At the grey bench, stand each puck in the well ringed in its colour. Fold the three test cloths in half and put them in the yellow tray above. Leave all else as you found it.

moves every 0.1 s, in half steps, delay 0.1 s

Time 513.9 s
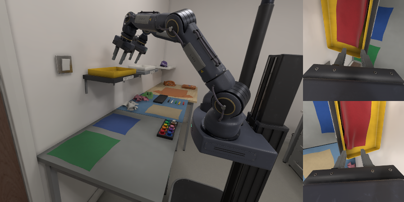C518 R467513513461591513413459529040e568471510 L450513463461591512586541471040e526470398

hold
R506498498 L503498498
R517498493499500498500 L514498493501500497500
R530498487499500496500 L530500487499500496500
R547498481498500494500 L549500480498500494500
R563500475496500491500 L561500476497502492500
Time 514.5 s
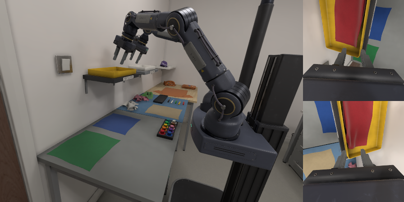C518 R470513512463592513413460529040e570469510 L453513462463592512587539471040e527469396

R578504470495500489500 L577504471497500488500
R588512466496500486496 L586510467497500485496
R591524464495500484500 L593524463496500483500
R586538463493500483491 L586538463495500484491
R574556463493500483500 L573558466493500483500
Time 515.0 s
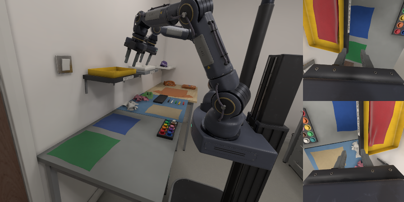C518 R490516504472596509410470531040e584463510 L473516455472596510590530469040e535461385

R558572469495500484487 L559572470495500484487
R541586475496500486500 L543588474496500486500
R526594478497500488496 L527594480497500488496
R512596482497500492500 L513598487498500489500
R503600486497500492495e460526519 L503598491497500492495
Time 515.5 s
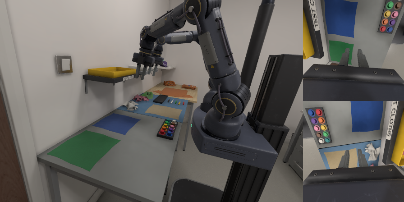C518 R503535497484599505407484532023e587462511 L486536448484599506593517468023e537460380

R498598489498500494500 L498596494498500494500
R496600491498500494496 L497598492498500494496
R495596489498500494500 L496598491498500494500
R495598489498500494500 L496598491498500494500
R493596490497500495500 L496596493498500494500
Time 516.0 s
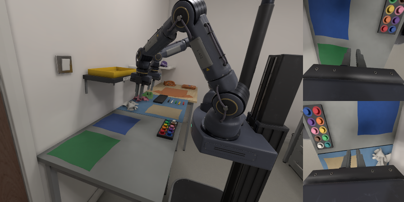C518 R502562494491600503406490532014e575469515 L486562446491600504594510468014e528466385

R494600492497500495500 L494600494498500494500
R493598493497500492500 L492600496498500494500
R489596491497498492500 L491598497497502492500
R484598494497500492500 L486598497497502492500
R479594497498500494500 L480592499498500494500
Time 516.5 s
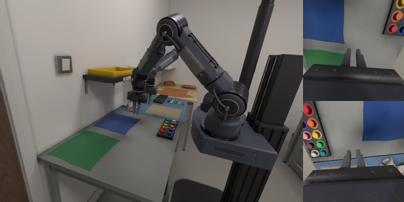C518 R500588492497600501405497532014e560482516 L484588445498600501595503468014e516478393

R472592502e445574503 L472592502
R464586504 L464588507
R459570510 L457572512
R453554512 L454554514
R456538513 L457538514
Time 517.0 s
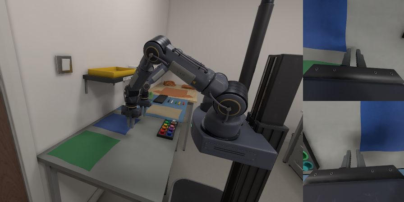C518 R492611493501600500405501532014e546500516 L475611446501600500595499467014e506496400

R463528513 L464528512
R475516509 L477516508
R486510504 L486510504
R494504499 L492504503
hold
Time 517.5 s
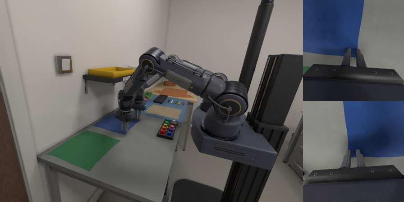C518 R483618496501600500405501532014e541510515 L467618449501600501595500468014e502506403

hold
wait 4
L501498502
hold
hold
hold
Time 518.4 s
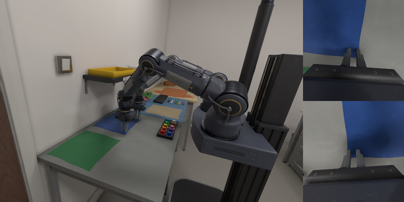C518 R483618496500600500405500532014e541510515 L466618450500600501595500468014e502507403

R500500500 L501500497
R498504501 L501502497
R498506501 L501506497
R498508501 L499508498498500501500
R498508501 L498506497
R500508500 L499506498
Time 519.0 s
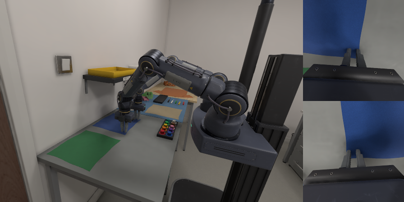C518 R482619496500600500405500532014e540511515 L466620449500600500595500468014e502508403

R500504500 L501504497
R500502500
R503502498 L505502497
R508502497 L509502496
R513502494 L516502495
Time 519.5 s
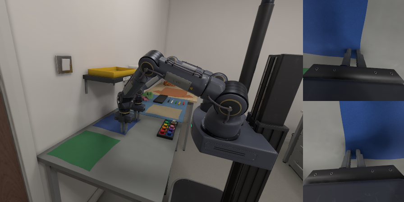C518 R482620496500600500405500532014e540512515 L466620449500600500595500468014e502508404

R522502493 L522502490
R529502490 L528502488
R536502488 L534502487
R541502485 L539502486
R545502485 L542502484
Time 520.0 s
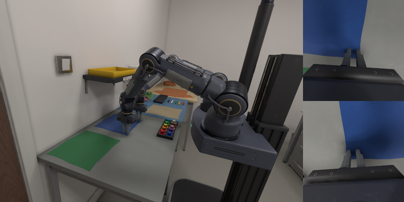C518 R486620495500600500405500532014e541509515 L470620447499600500595501468014e503505403

R547502484 L547502484
R547502484 L548502482
R548502482 L548502482
R549502484e509486503 L548502482
R549502484 L548502482
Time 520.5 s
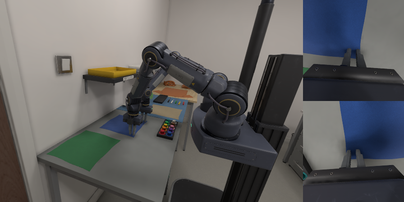C518 R495620491500600500405499532014e544503515 L479620444499600500595501468014e505499403

R548502485 L547502484
R548502485 L547502484
R547502484 L547502484
R543504486 L543502486
R539504486 L538502485
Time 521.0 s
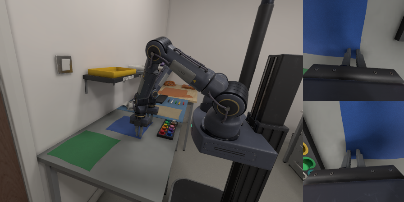C518 R507620488499600500405499532014e546498514 L491620440499600500595501468014e509494404

R533504488 L531502489
R528504491 L527502490
R522504493 L521502491
R518504495 L516502495
R514504496 L509502496
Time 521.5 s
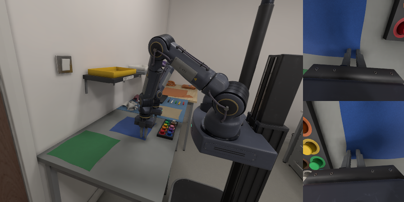C518 R513620485499600500405499532014e546495512 L498620438499600500595501468014e511491406

hold
hold
hold
R504494499 L503494498
R503484501 L502484499
R489474505 L488474503
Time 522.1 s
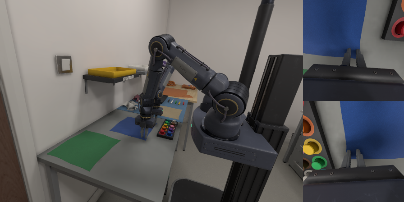C518 R514620485500600500405500532014e546495512 L499620438500600500595500468014e511491406

R478474510500500500516 L474472508500500500516
R459482518 L458482513
R448490523500500500532 L447492518500500500532
R441496527 L438498519
R441498527 L437498520
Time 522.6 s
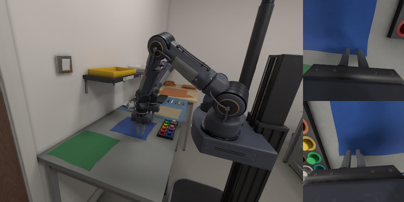C518 R507615489500600500405500532014e548495515 L491615441500600500595500468030e510491402

R446500524 L442498517
R451502523 L449502517
R462508518 L460506512
R471512514 L471512510
R484512505 L483514504
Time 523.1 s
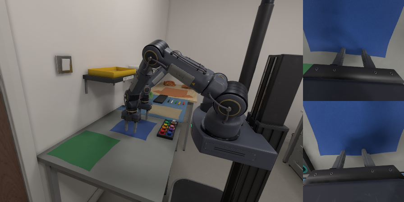C518 R493616495500600500405500532046e545503517 L476616445500600500595500468046e505499401

R492510503 L492512503
hold
hold
R502498499
hold
L502500499
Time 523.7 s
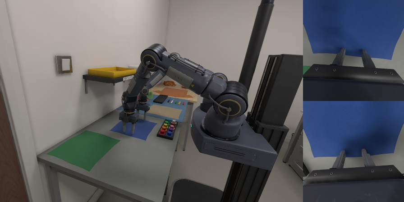C518 R491619496500600500405500532046e544505516 L473619446500600500595500468046e504502402

R502500499 L502502499
R503504498 L502504499
R503506498501502502500 L500506500
R503508498 L500506500
R502506496 L502506499
R503506498 L502506499
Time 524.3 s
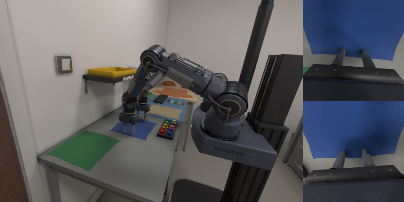C518 R491620496499600500405499533046e543506516 L473620446500600500595500468046e504503403

R502504499 L502506499
hold
R502506499
hold
hold
R502504499500500500492 L502506499500500500492
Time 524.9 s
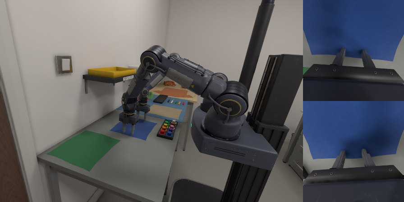C518 R491620496500600500405500533046e543506516 L473620446500600500595500468046e503504403

hold
hold
hold
hold
hold
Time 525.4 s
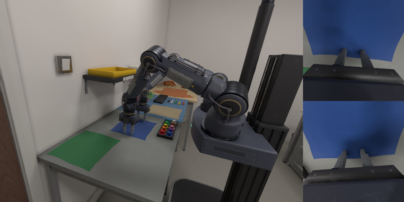C518 R491621496500600500405500533038e543507516 L473620446500600500595500468039e503504403

R500504500498500501490 L502506499502500499490
hold
hold
R502504499501500502500
hold
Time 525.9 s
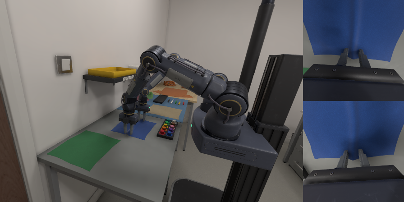C518 R491621496500600500405500532029e543507516 L473620446500600500595500468030e503504403

hold
R502498499 L502498499
hold
hold
L502500499
hold
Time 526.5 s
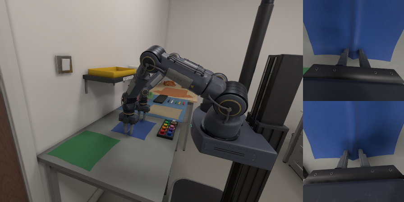C518 R491620496499600500405499532028e543506516 L473620446500600500595500468029e503504402

hold
R502502499 L502502499
R502504499500500500493 L502504499500500500493
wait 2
R500504500 L502504499500500500504
R500504500500500500492 L502504499500500500492
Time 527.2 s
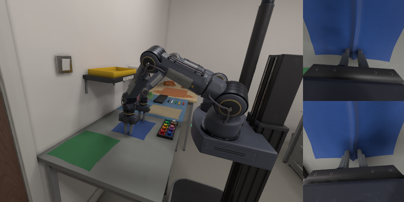C518 R491620496500600500405500532022e543506516 L473620446500600500595500468022e503504403

hold
hold
hold
hold
hold
R500504500501500502494 L502504499500500500494
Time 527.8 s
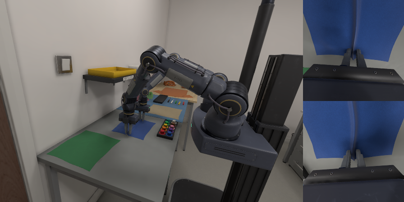C518 R491621496500600500405500532014e543506516 L473620446500600500595500468015e503504403

hold
L503504498500500500497
hold
L503504498500500500506
hold
hold
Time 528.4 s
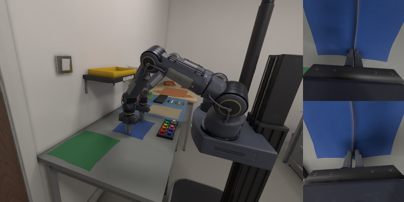C518 R491621496500600500405500532008e543506516 L473620446500600500595500468002e503504403

hold
hold
hold
R500504500500500500495 L503504498500500500495
hold
hold
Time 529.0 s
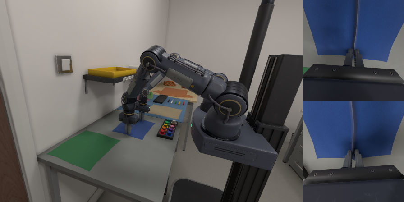C518 R491621496500600500405500532008e543506516 L473620446499600500595501468006e503504403

hold
hold
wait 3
R502498499 L503498498
R502492499 L503492498
R503482498 L504482499
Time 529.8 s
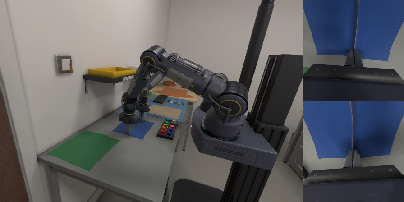C518 R491620496500600500405500532002e543506516 L473620446500600500595500468002e503503403

R506472498 L506472498
R506462498 L506464498
R505458497 L506458498
R505450497 L506450498
R508446497 L508446497
